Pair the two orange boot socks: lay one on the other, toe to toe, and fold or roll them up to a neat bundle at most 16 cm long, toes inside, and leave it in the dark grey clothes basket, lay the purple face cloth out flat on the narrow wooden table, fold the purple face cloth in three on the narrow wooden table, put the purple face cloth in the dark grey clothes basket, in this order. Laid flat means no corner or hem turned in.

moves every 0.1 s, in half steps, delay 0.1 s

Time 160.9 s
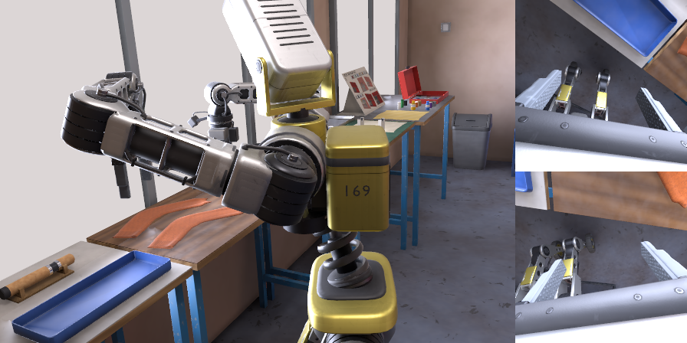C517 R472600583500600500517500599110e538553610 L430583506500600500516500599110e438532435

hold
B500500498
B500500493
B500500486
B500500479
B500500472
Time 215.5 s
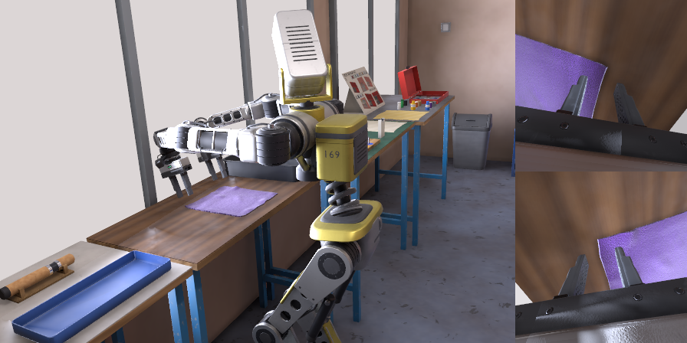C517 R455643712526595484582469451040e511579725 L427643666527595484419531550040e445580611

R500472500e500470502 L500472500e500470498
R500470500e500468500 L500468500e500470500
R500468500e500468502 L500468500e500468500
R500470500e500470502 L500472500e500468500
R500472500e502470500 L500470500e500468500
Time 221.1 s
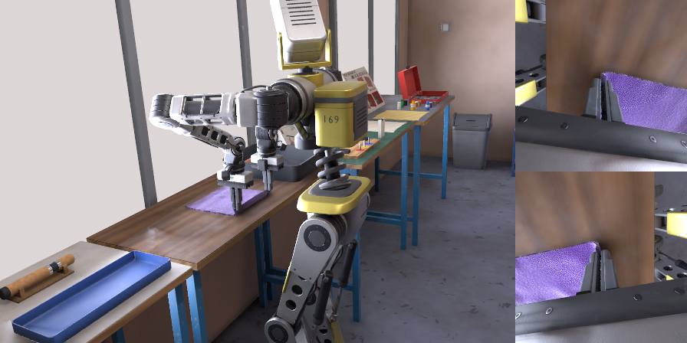C517 R500647683502600500586499449003e537564738 L473647637500600499414501550004e434554590

R457474527490500484500 L457474527490500484500
R457484529492500486500 L455486527490500486500
R457496527492500486500 L457496527490500486500
R457504527490500486500 L459504527492500486500
R457512527490500486500 L457510527492500486500
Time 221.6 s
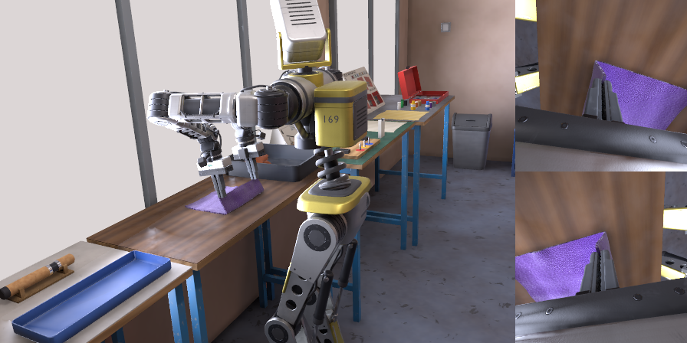C517 R487640690519598489584478450003e530560736 L460640645518598488416522549003e434555589

R457518527490500484500 L457518527490500484500
R459534527489500480500 L459534527489500480500
R463550525487500478500 L461550523487500478500
R471544519488500482500 L472544517488500482500
R484520510 L484522510
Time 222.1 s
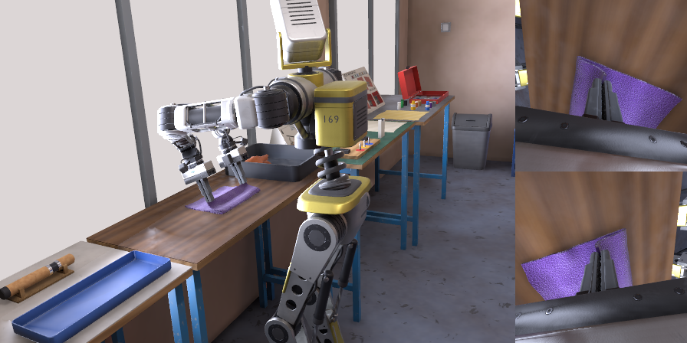C517 R477649697536591479578458454003e518569728 L449649652536591478421542546003e440569600

R490502508500500500533 L490502506500500500534
R488494510 L486494508
R486494510 L484494508500500500500
hold
R498498500 L498500502
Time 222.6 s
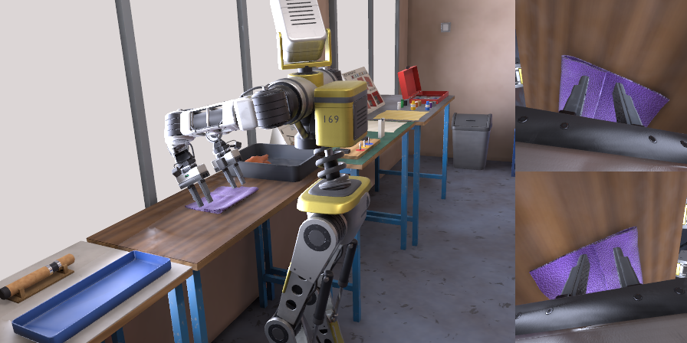C517 R473649700538590478577456454036e516569727 L446649654538590477422544545037e441569602

L500500502
hold
hold
hold
R496470502502500502500 L496470502500500502500
R490442506502500504497 L490442506502500504497
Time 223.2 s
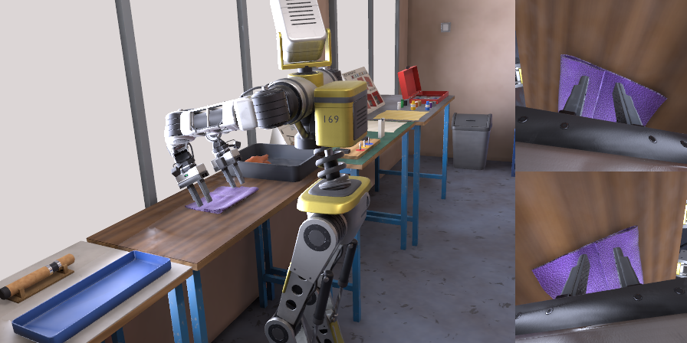C517 R473649699538590478577456454036e516569727 L446649654537590477422544545037e441569603

R480446511506500510500 L482446512508498510500
R470470515510498516500 L476468517510498516500
R459484519513496522500e502474504 L467482523511498522500
R455492523515498524500 L463492527513498524500e498472498
R457504523513498522500 L461504525513498524500e500480500
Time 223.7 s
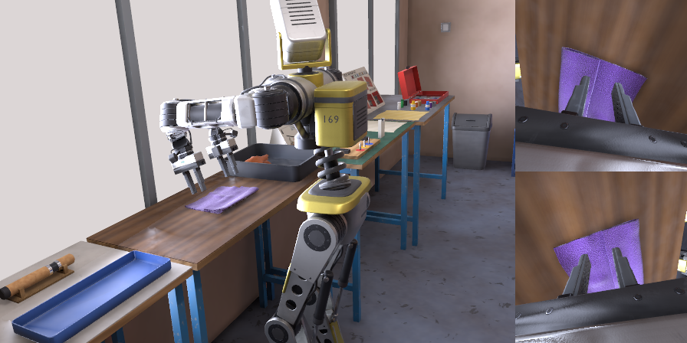C517 R466638703527595485583469453033e517561729 L440638658526595484417531547034e438561600

R457516521511498520497 L463514525513498522497e502492508
R461524521510498518500 L467524523510498518500
R468522517508498514500 L471524519508498514500
R482514510506498508500 L484516512
R494504502 L494504504502500502500
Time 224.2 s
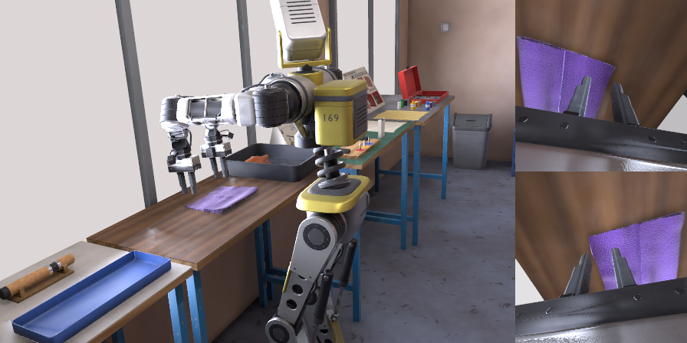C517 R455642709509600495587490452030e515561728 L431642664508600495412509547031e440560602

hold
hold
hold
hold
R500534502500502500500 L498532500502500500500
R498562504 L496562502502502500500
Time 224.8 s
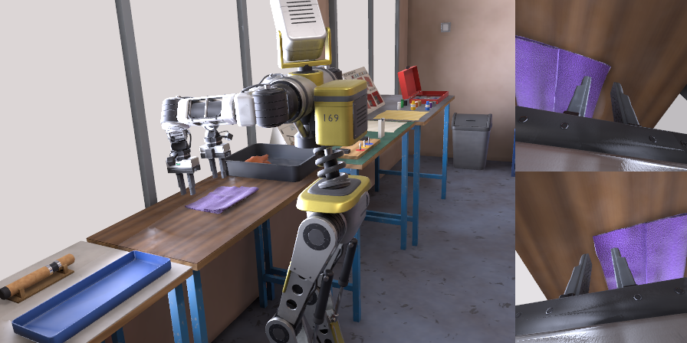C517 R455643709508600496588491452030e515562727 L430643665507600495412509547031e440561602

R498560502500502500500 L498560502
R500534500 L500534502
R504514498 L504514498
R506504496500500502491 L508506496500500500491
R510504494 L508504494500500500500
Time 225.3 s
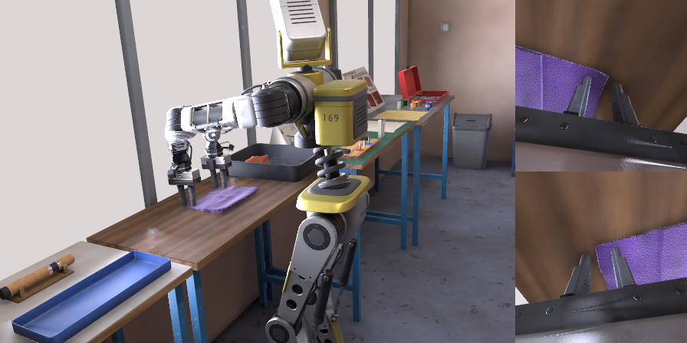C517 R455654709507600496587492451030e514567726 L430654665507600496413508548031e441567604

R510504496500500500491 L508502494500500500487
R510506496 L508504494
R510506496500500498493 L508506494500500500493
R510506496500500500493 L508506494500500500493
hold
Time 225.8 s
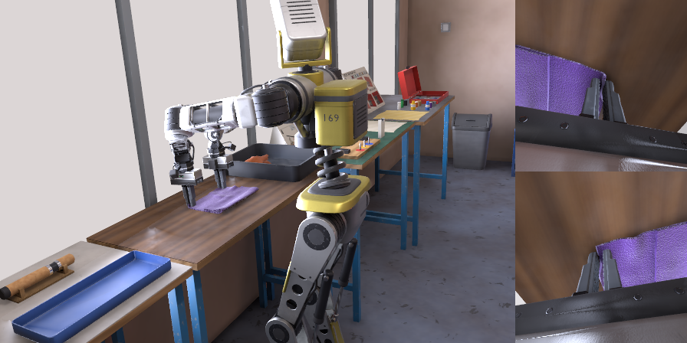C517 R457653708507600496587492451008e516566727 L432653664507600497413508548007e440566602

hold
hold
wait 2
R520478491506500508500 L518478488504500510500
R537446481512500518500 L533446479509500520500
R543436475511500522495 L541436473513500524495
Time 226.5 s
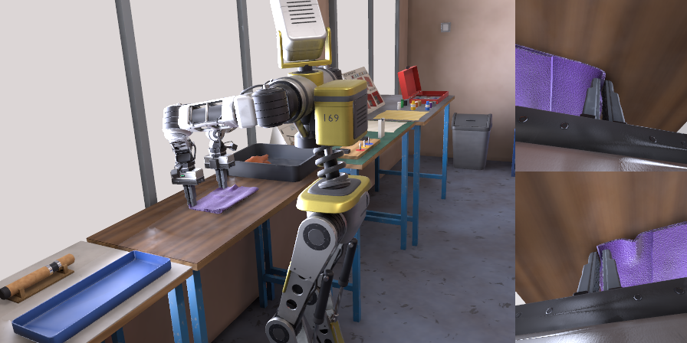C517 R460650706502600499587498451005e521562731 L435650662502600499413502549004e437558598

R545450471511500520500 L545450471511500520500
R545470473510500516500 L547470473510500516500
R545482473508500514500 L547480473508500514500
R547492473508500514500 L547490473508500514500e504472500
R547500471508500514500 L545500473508498514500e506478506
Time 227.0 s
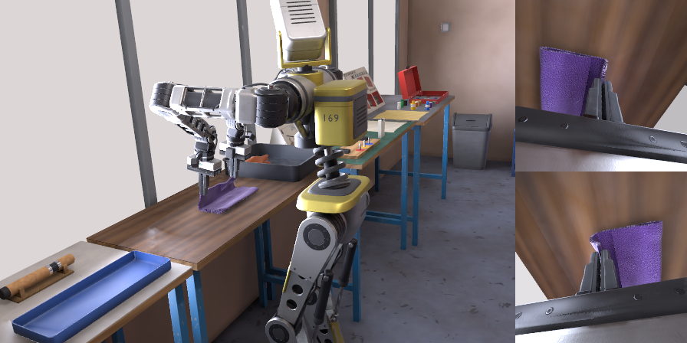C517 R472640699484598508586518452003e532557737 L447639655484598509414482548003e436545593

R545508473508500514500 L545510473508498514500
R545514473510500514500 L545514473508500516500
R547532473512500518500 L547532471509500520500
R549556471515500524500e502556494 L547556471513500526500
R539554477513500524500e498556490 L541554479513500522500
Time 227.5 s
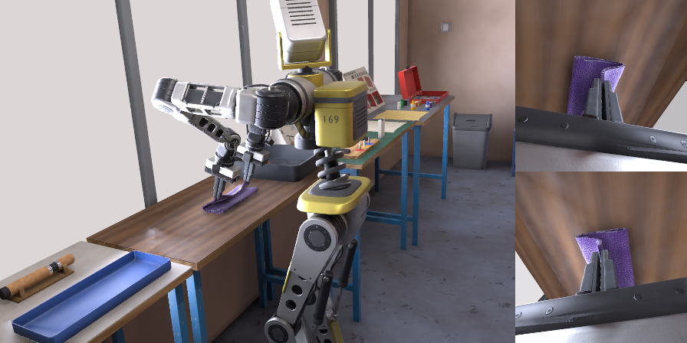C517 R485645691469594517582535454003e536566737 L460645647468593517418464545003e438551599

R516526486 L522526493
R508502492502500504533 L510502494504500502533
R514494490500500500500 L512494492
R514494492 L514494490
hold
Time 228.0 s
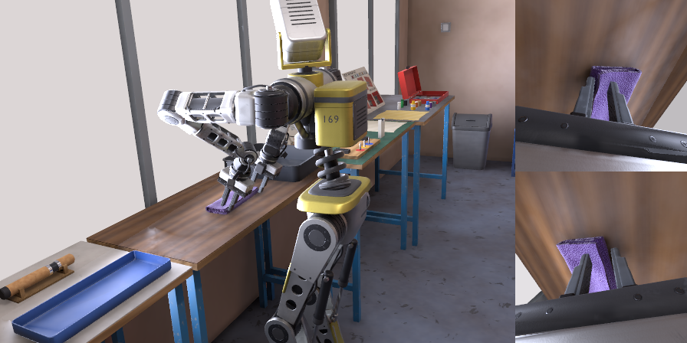C517 R490649688461590521578544456036e537570737 L466649644462590522422456543036e439555602

hold
hold
R500500500
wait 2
R498470502496506500500 L498470496498502500500
R498442504492512500500 L496442492496504498503
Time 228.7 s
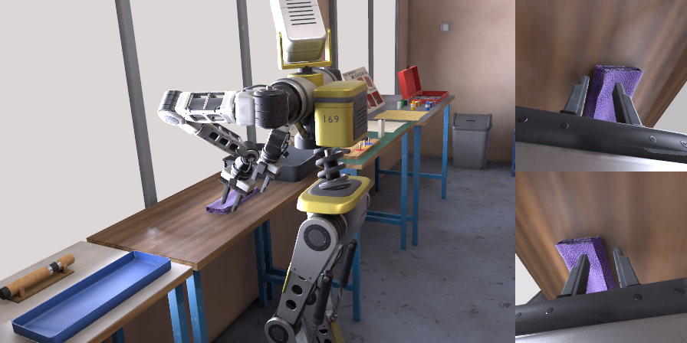C517 R491649687462590521578544456036e537569737 L466649644462590522422456544036e439553601

R496448506488518500500 L494444488494506496500
R494472506486520500503 L492462486494506496500
R494484506484524500500 L492472484492508496500
R494486506484526500500 L490474484492508496503
R496486506482528498500 L490478482494508496500
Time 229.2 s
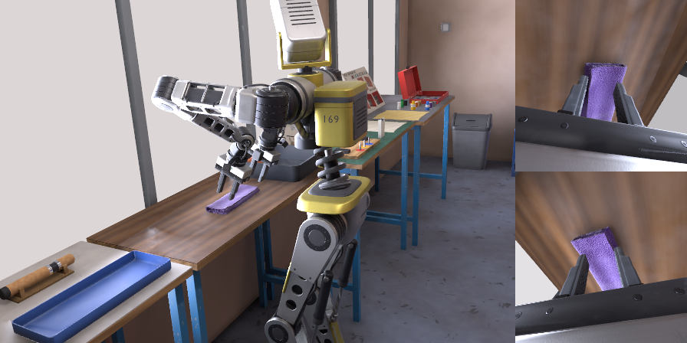C517 R490639689465592517570538439039e542565739 L465637640465592519423460550039e437543595

R496488506482530498500e514490504 L488482482494508494500
R494490506482532498500e510488504 L489484480492510494500
R494492506480534497500 L489484478492510494504
R494492506480534495503 L489486478492510494500e501470470
R496496506482534496500 L489488478492510494500e501474470
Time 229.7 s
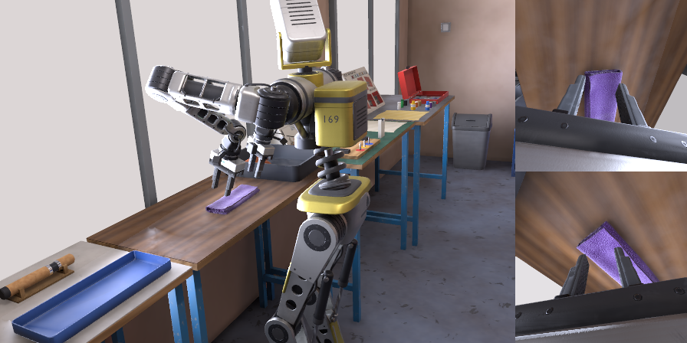C517 R488635691472596509546522414039e546562740 L461631634473595516426469560046e436534585

R494496506484534496500 L489486478492510494500e495490460
R494496506484532494500 L489486476492510494503e491502452
R494498506484530494500 L487486476492512494500e493500452
R496500506484530496500 L487486478494512494500e495500450
R496502506486530494500 L487484478494510494500e495506448
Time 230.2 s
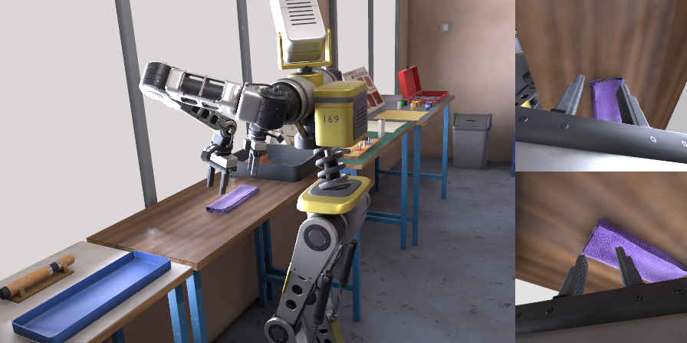C517 R487634692479598502518506402042e548562740 L458627628480597512431477569049e435533572

R494502506488530494503 L487484474492510494504e495510446
R492506508488530494500 L487484472492512492500e501502448
R494510508486530492500 L487484472492514492500
R496510508488530492500 L485482472492514492500
R494510506488528492500 L485482472492514492504e505502452
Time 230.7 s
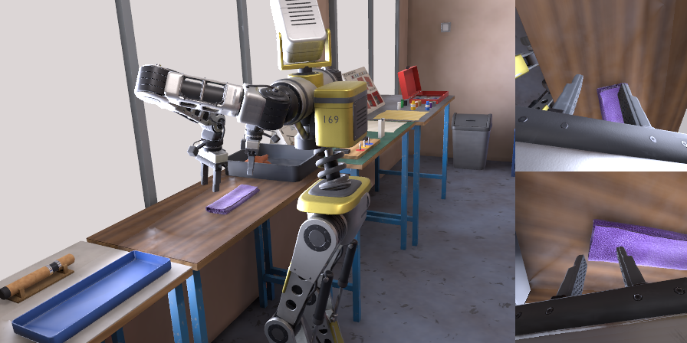C517 R485636694485599495489493401045e548563740 L455623621488599507439487578053e435532559

R494512506488528492500 L485484470492512492500
R494512506490526492500 L485486472494512492500
R494512506492524492500 L485486474494512492500
R494512506492524494500 L487486476494512492503e507508466
R496510506494522494500 L489488480496510492500
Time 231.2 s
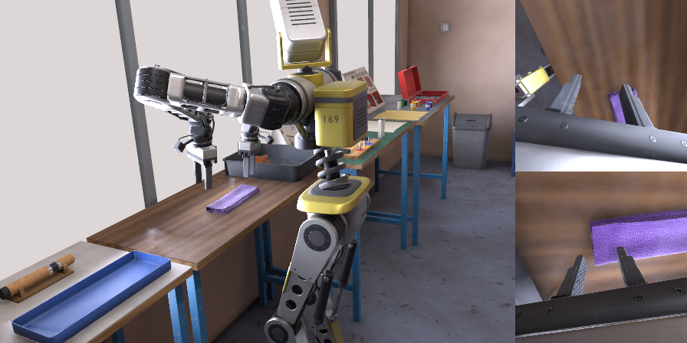C517 R484639695490599489466486407045e547564740 L451619614495600503447495584057e437533549

R498506506494516494500 L492492484496508494500
R498504502496508496500 L494494490
L498498496
hold
hold
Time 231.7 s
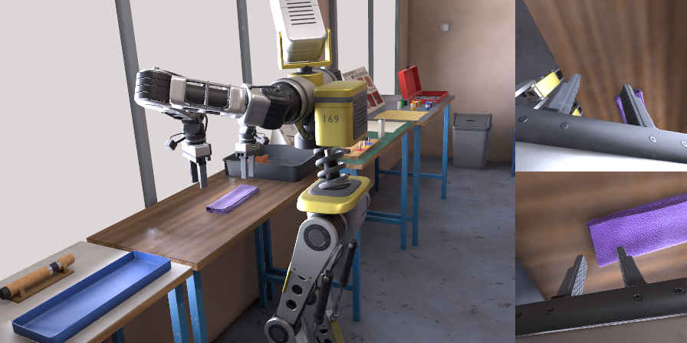C517 R483640696493599486455484412045e546565740 L449617610500600501452499588060e438534544

R502538496500502500500
R502574490502504500500
R502566492
R498536496500502502500
R496514494494500504500
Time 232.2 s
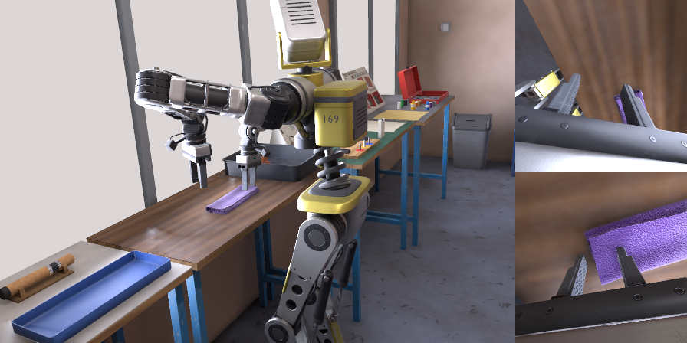C517 R483652695493599487453485413045e544570738 L449617610500600500452500588060e438534544

R494504490488500506488
R492504486482500510500
R491504480476500513478e522504503
R490506482482500512500e514502502
R492508488490500506491
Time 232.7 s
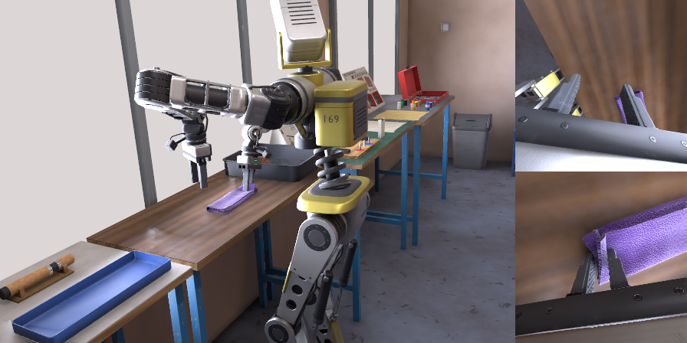C517 R481653692484595472454468417020e548571739 L449617610500600500452499588060e438534544

R492508486496500502490
R494508492498500500492
R496508492498500500493
R500508496500500500493
R500508498500500500493
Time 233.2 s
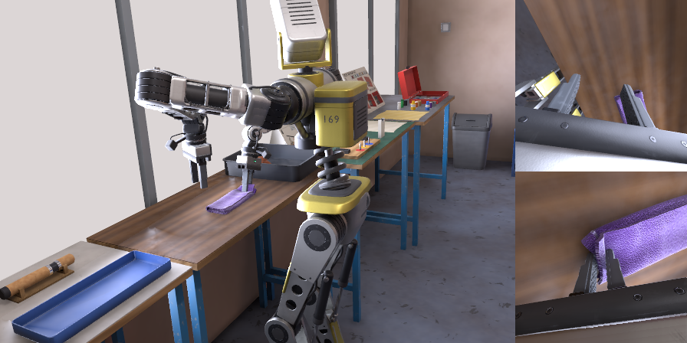C517 R480653690483594470455466417014e547572739 L449617610500600500452499587060e438534544

R500508498500500500493
hold
hold
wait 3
R500482498504500498500
R502452500506500496500
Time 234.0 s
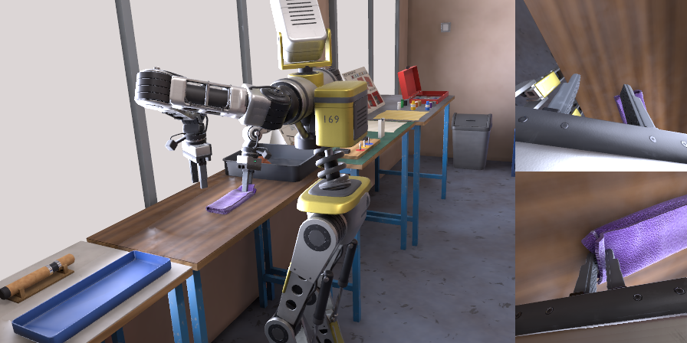C517 R480651690484594471455467417014e547571739 L449617610500600500452499587060e438534544

R502426504510500494500
R506414506510500492500
R508404508512500492500
R510398510512502492500e498452504
R512394512514502490500e496450504
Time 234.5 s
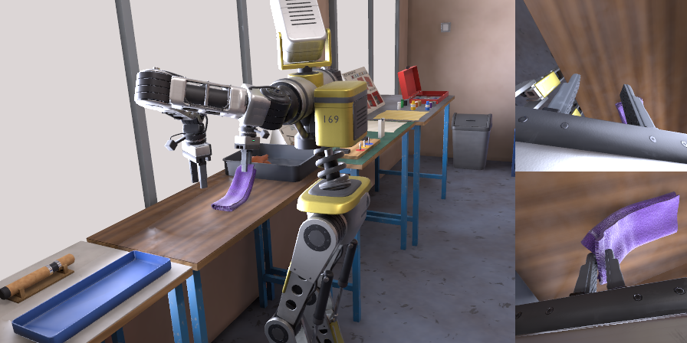C517 R482628692489598481453478414014e548561741 L449617610500600500452499587060e438534544

R514394514514500490500e498452504
R516402516512500492500e502456500
R516408518510500494500
R518416518508500494500
R517420520508500494500
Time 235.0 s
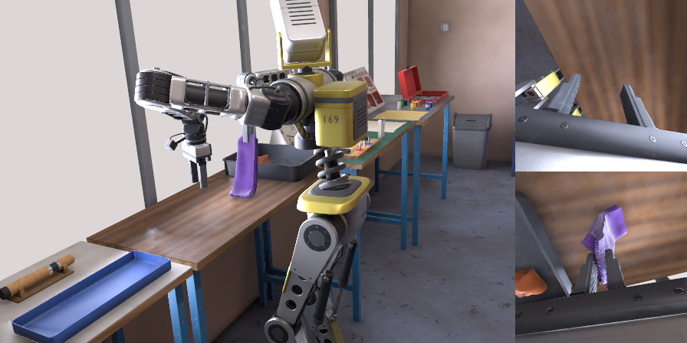C517 R486601697495600492452490413014e549550741 L449617610500600500452499588060e438534544

R521422525508500494500
R525424529508500494500
R529432535508502494500
R533442539506502496500
R537456541504500498500
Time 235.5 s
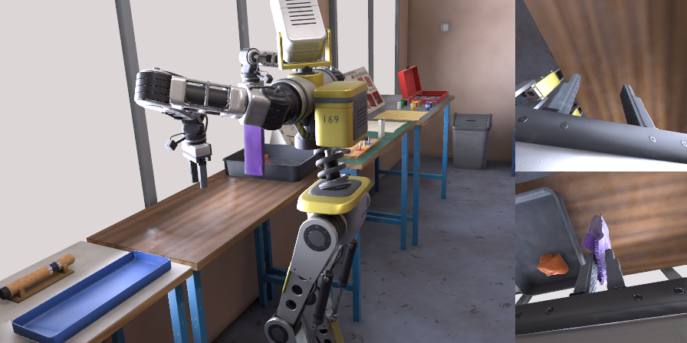C517 R493582705499600499451498413014e555544741 L449617610500600500452499587060e438534544

R541472545
R550490559502500498500
R562504574
R566510578
R562510570
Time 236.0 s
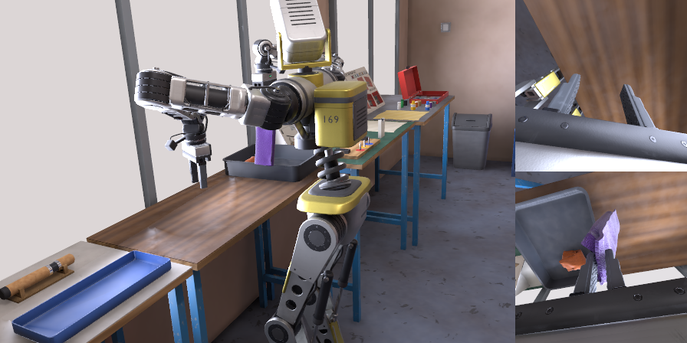C517 R508579722499600500452500413014e574548739 L449617610500600501452499587060e438534544

R539506541
R512502514 L500500500
hold
hold
hold
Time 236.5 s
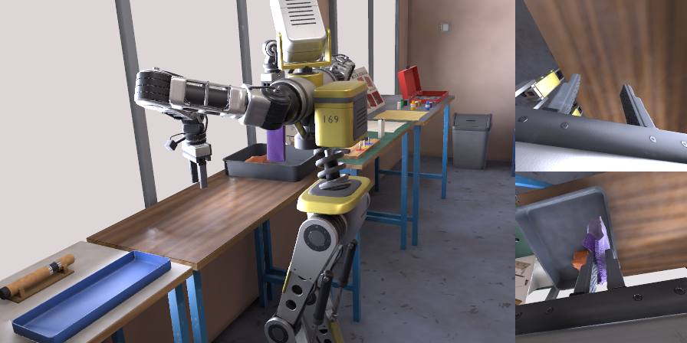C517 R513580728500600500451500413014e580550738 L449617610500600500452499587060e438534544

hold
hold
hold
hold
hold
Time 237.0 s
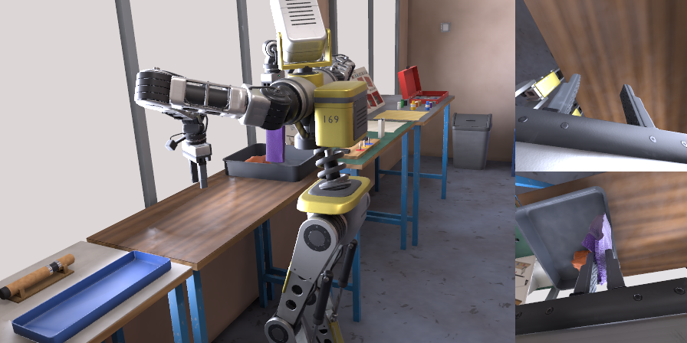C517 R513580727500600500451500413014e580550738 L449617610500600500452499587060e438534544

R502532506
R506566510
R510582516
R512582518
R513576524
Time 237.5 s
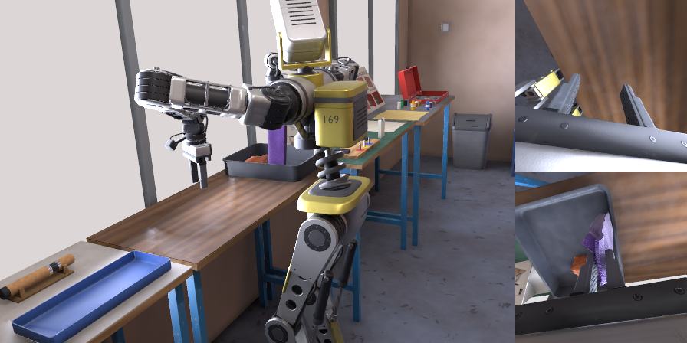C517 R514594730500600500451500413014e584553737 L449617610500600500452499588060e438534544

R517570530
R521566539
R525564545
R529562551
R531560555
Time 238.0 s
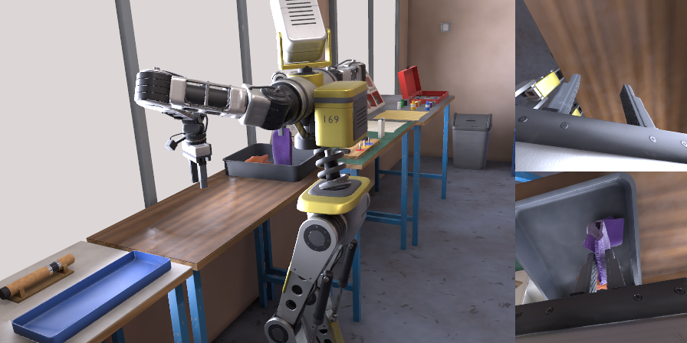C517 R521615741500600500452500413014e592555733 L449617610500600501452499587060e438534544

R531558555
R531558555
R531558555
R530558557
R532556559502500498500
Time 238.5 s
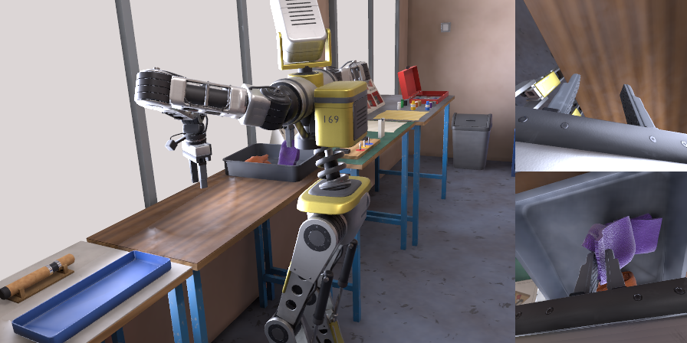C517 R528629755500600500451500413014e594555732 L449617610500600501452499587060e438534544

R532556559504500498500
R532556559506502498500
R532556557506500498500
R530556557506500498500
R529552553508500496500
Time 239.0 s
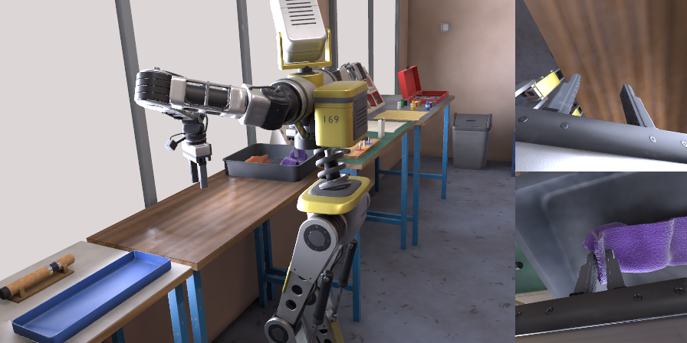C517 R537645771502600503452504413014e590556734 L449617610500600501452499587060e438534544

R519532535
R508510514502500498517
R504498504
R502498502
hold
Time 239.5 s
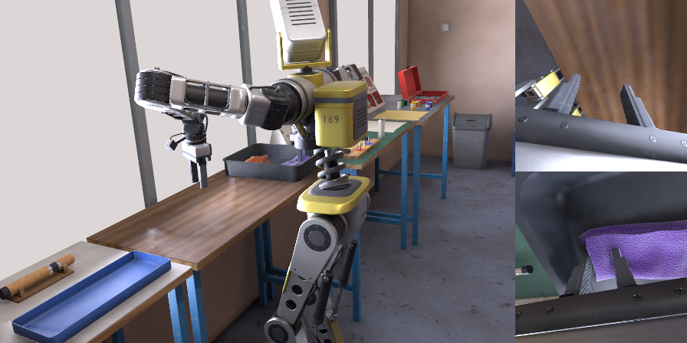C517 R541650777503600506452507413031e587558735 L449617610500600501452499587060e438534544

hold
hold
R500462500
R500424500500500500505
R500414496498500502500
R498422490494500504505
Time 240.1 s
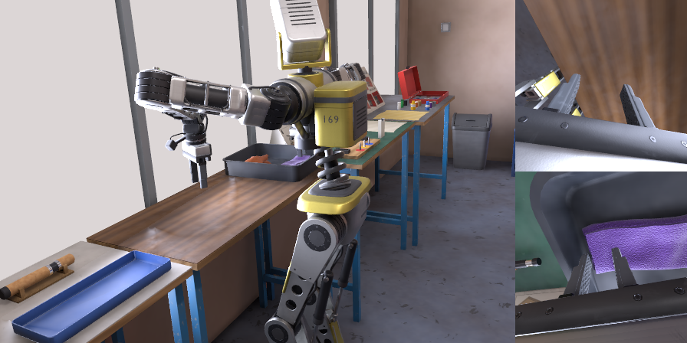C517 R541639778503600506452507413036e592556733 L449617610500600500452499587060e438534544

R496428484492500506500
R497428476492500504510
R495424458494500502500
R492422442498500500510
R490426432
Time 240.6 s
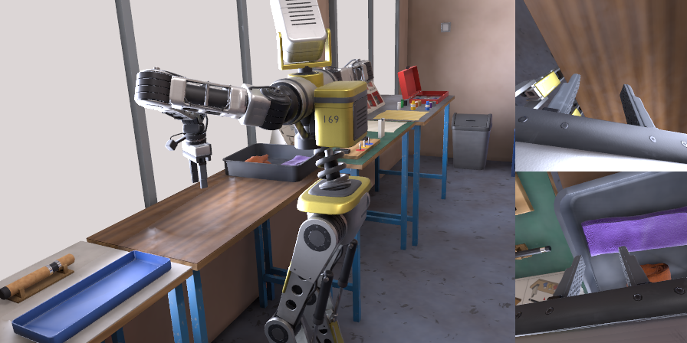C517 R540621771500600501452500412051e598554730 L449617610500600500452500587060e438534544

R490436434
R493464458e514506492
R498488486
hold
R500502500
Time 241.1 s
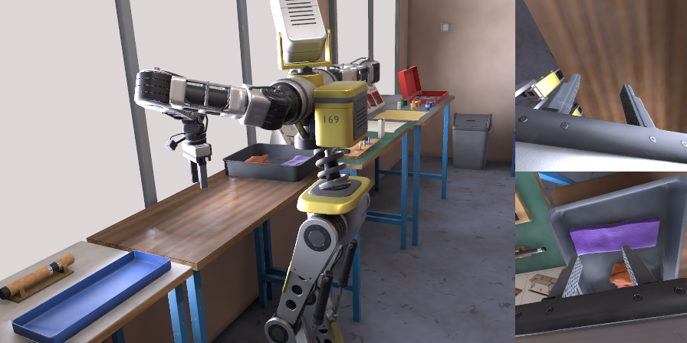C517 R538608759500600501452501412061e603554726 L449617610500600500452500587060e438534544

hold
hold
hold
hold
hold
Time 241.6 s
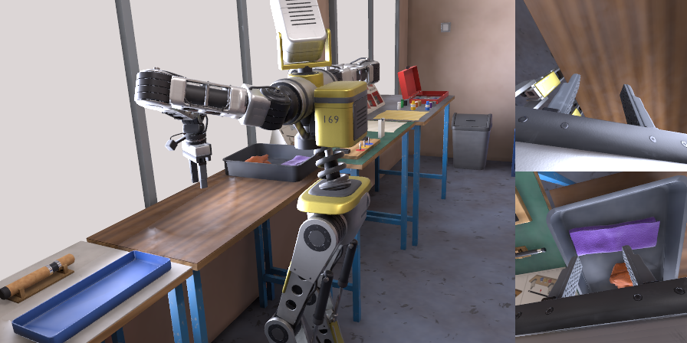C517 R538608759500600501452501412061e603553726 L449617610500600500452499587060e438534544

hold
hold
hold
hold
hold
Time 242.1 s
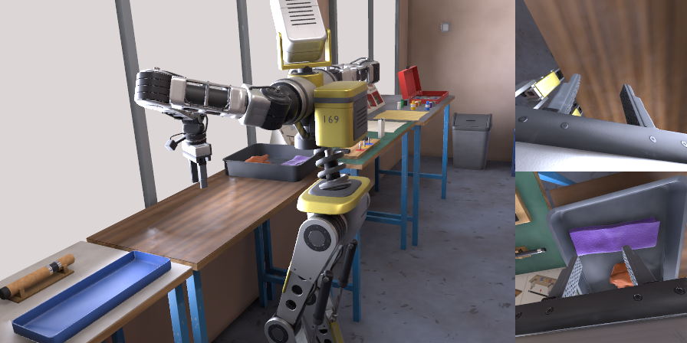C517 R538608759500600501452501412061e603553726 L449617610500600500452499587060e438534544

done
